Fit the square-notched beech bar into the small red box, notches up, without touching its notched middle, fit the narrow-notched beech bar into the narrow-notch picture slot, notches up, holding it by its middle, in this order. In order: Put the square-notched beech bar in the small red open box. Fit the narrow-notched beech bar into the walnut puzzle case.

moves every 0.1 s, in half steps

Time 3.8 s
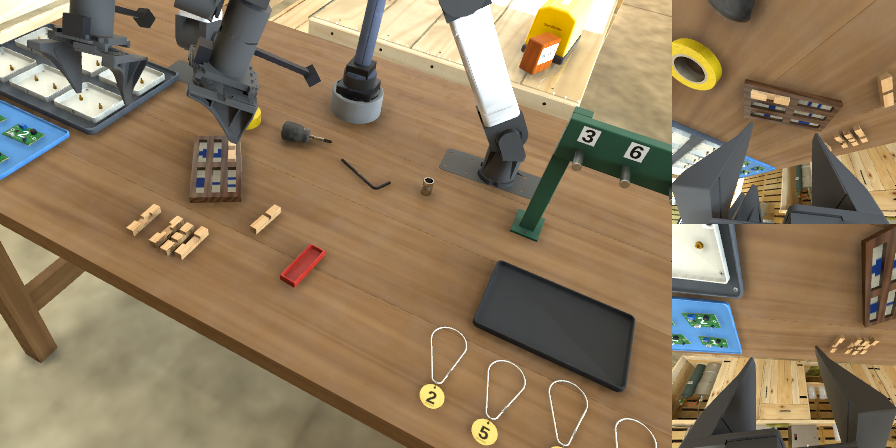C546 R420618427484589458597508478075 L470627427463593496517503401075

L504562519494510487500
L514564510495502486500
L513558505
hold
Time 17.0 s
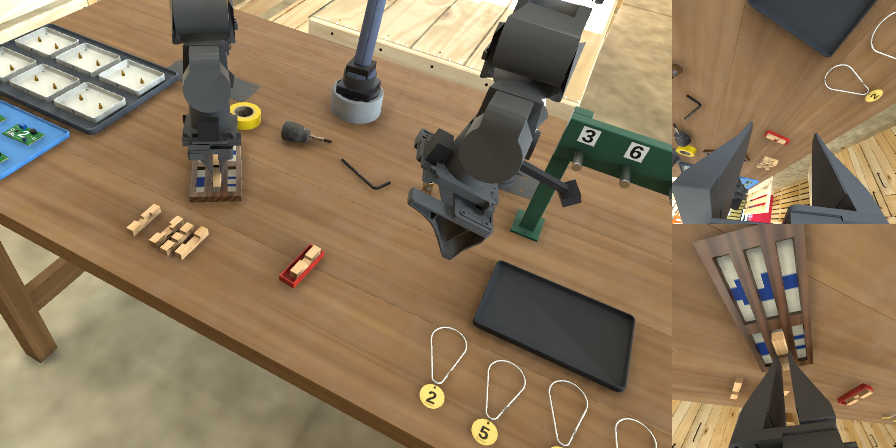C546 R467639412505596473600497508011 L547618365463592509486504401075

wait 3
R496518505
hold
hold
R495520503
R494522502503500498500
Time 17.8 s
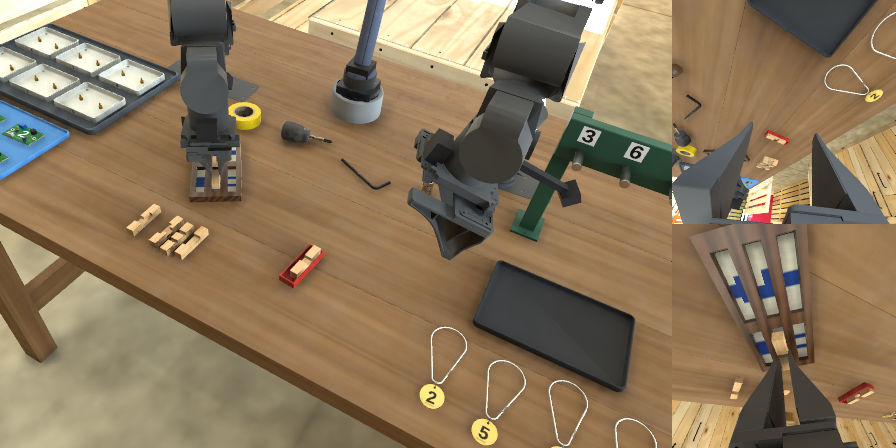C546 R467639411505596473600497508011 L547618365463592509486504401075

R496526501
R494526499502500499500
R496526498
R498524497502498499500
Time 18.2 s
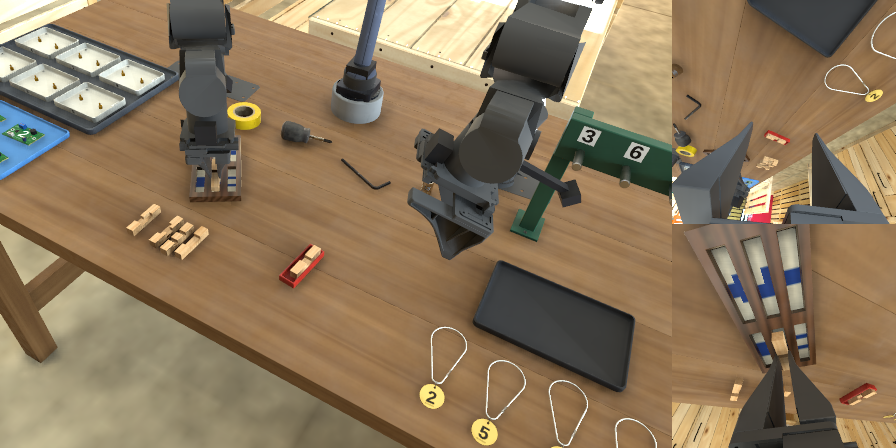C546 R466641411505596472600497507011 L547618365463592509486504401075

R498524497499498498500
R497524499
R497526502
R496526505
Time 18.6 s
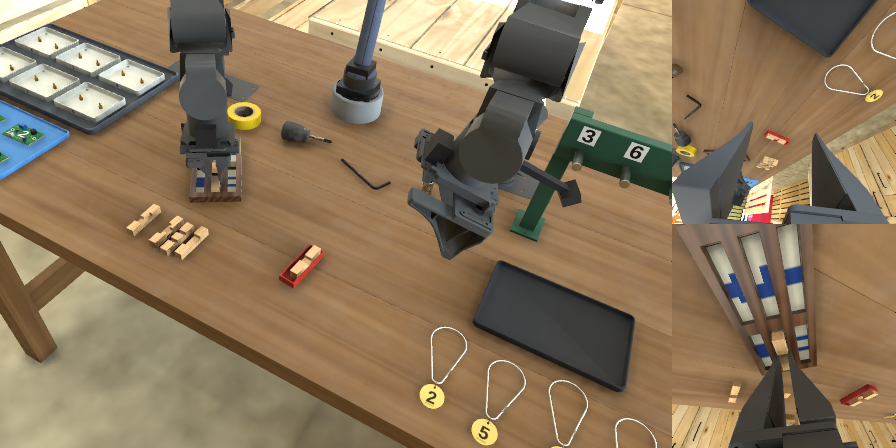C546 R466642410506596472600497508011 L547618365463592509486504401075

R496528508
R496528508502500499500
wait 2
R498506504499498498500
R498488501493498497500
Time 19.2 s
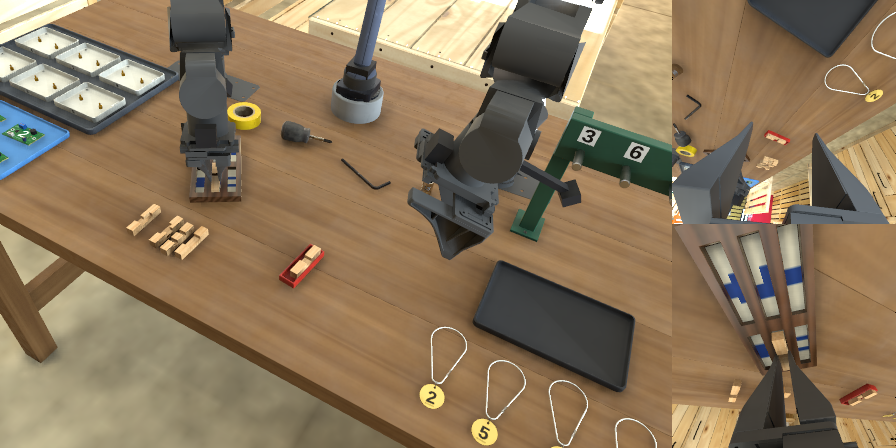C546 R466642410506595471600496508011 L547618365463592509486504401075

R499484498
hold
R498498501498498497500
R498510504503498498500
R498514504
R498516504
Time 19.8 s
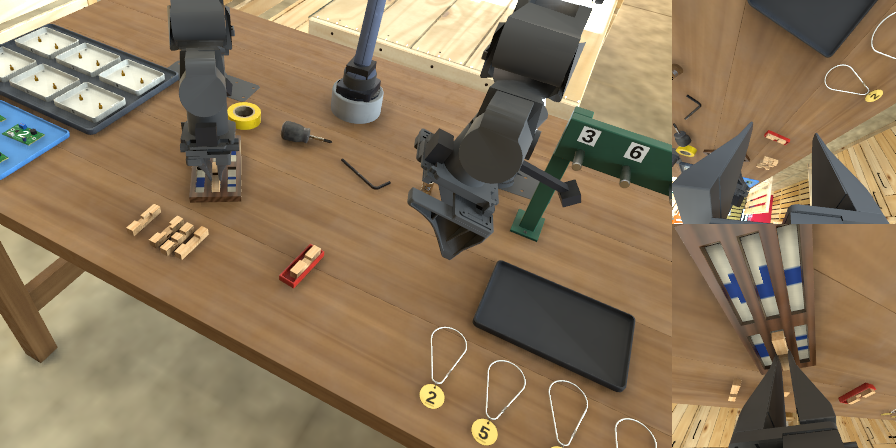C546 R467641410506595470600496508011 L547618365463592509486504401075

R497518502
R497520502
R497522502
R495526503
R495526506
R495528506
hold
R493528507
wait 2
R496520505
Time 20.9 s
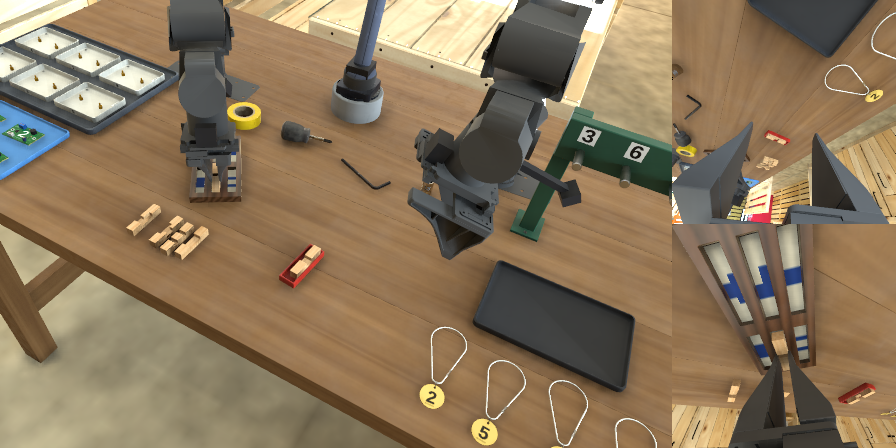C546 R467642410507595470600496508011 L547618365463592509486504401075

R497512502503500501510
R497510502503498501507
hold
hold
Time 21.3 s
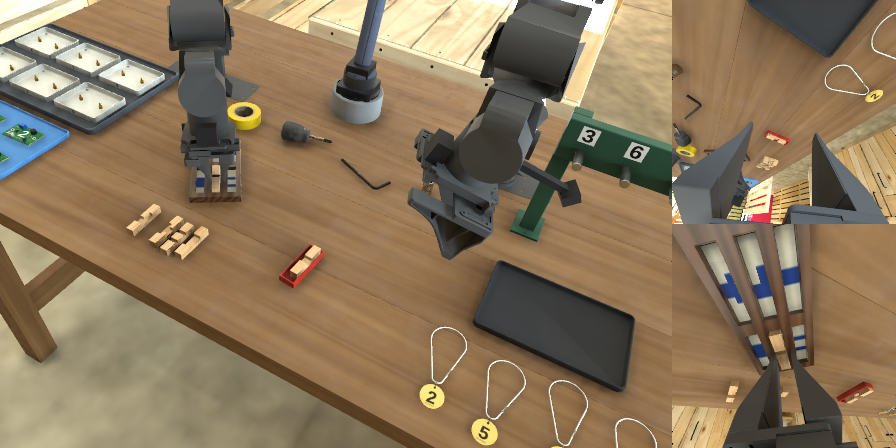C546 R467641410508595470599495509018 L547618365463592509486504401075

R495506503
R494474509
R490436514503500501500
R471406522503504501500
R448382526500510500540
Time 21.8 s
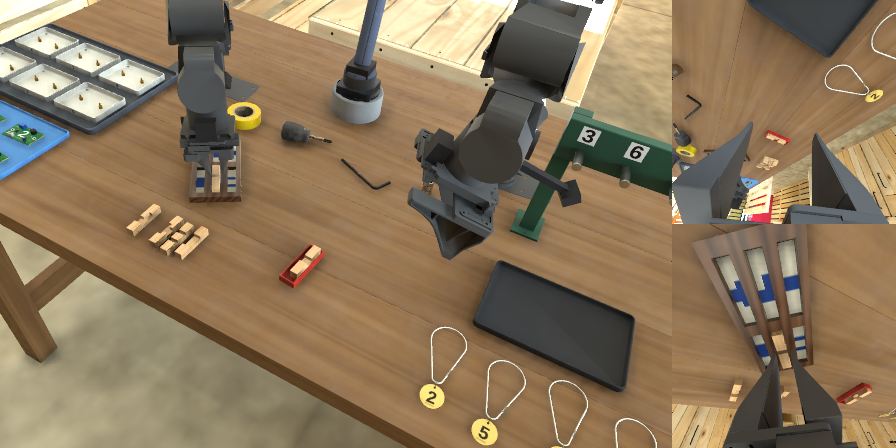C546 R466637412507596473600495508019 L547618365463592509486504401075

R414386537497518499540
R386412556503526501540
R370438572506530501525
R370452572507530500500
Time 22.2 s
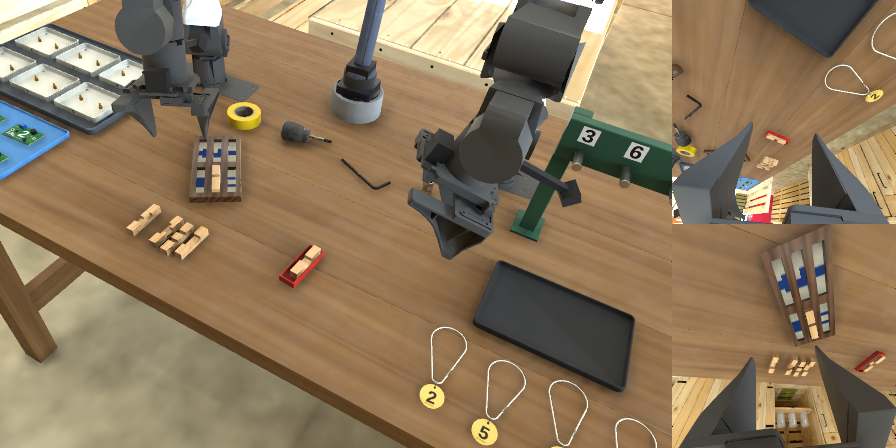C546 R450624416502595469600496493075 L547618365463592509486504401075

R382450551500526500500
R402446530496522501500
R437454514494512499500
R467460501
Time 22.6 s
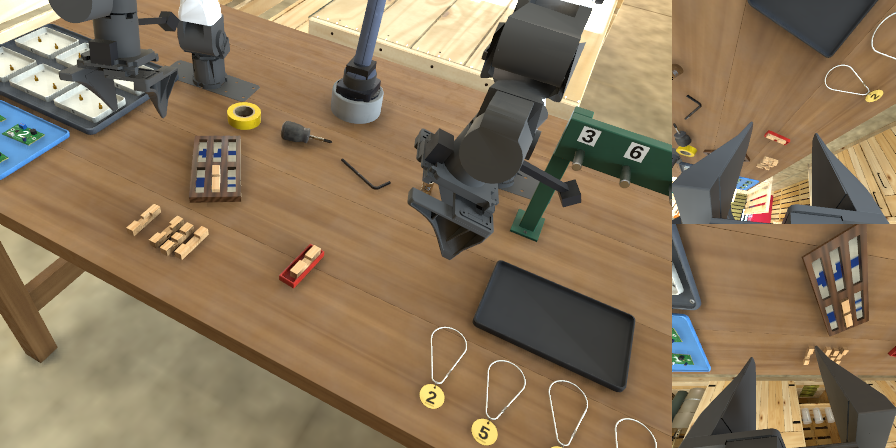C546 R435619421497595469598497480075 L547618365463592509486505401075

hold
hold
hold
hold
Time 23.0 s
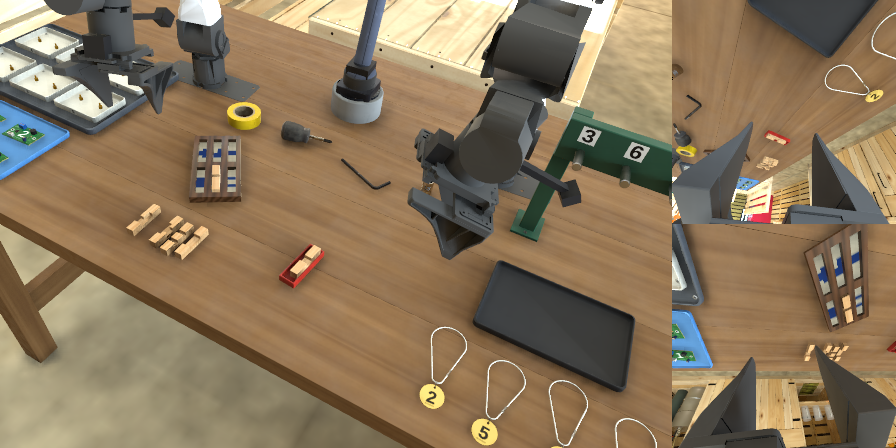C546 R434618421497595468598496480075 L547618365463592509486505401075

hold
hold
hold
hold
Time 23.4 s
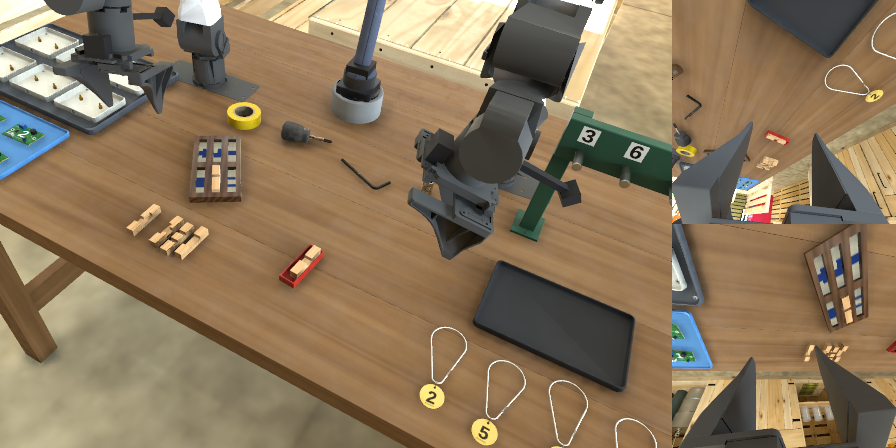C546 R434618421497595469598496480075 L547618365463592509486505401075

hold
hold
hold
hold
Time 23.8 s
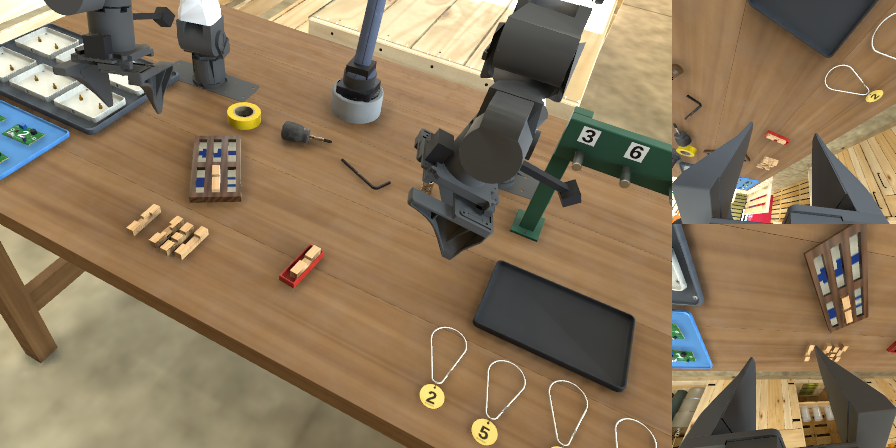C546 R434618421497595469598496480075 L547618365463592509486505401075

done
